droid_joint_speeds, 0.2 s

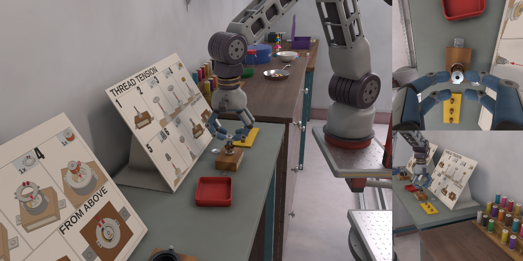R joints -36 21 101 0 58 45, 743 308 73, -1 0 -100, 99 -16 -1, 22, tips 18 -19 131, 18 19 131, -18 19 130, -18 -19 131. Torso joints 276. Base. Camera 729 1150 484, 12 -90 -41, -99 -10 -7

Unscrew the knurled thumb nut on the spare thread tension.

[-0.07, -0.04, 0.06, -0.01, -0.02, 2.24, 0.82, 0.000, 0.000, 0.000, 0.000, 0.000, 0.000, 0.000, 0.000, 0.000, 0.000, 0.000, 0.000, 0.000, 0.000, 0.000, 0.00]
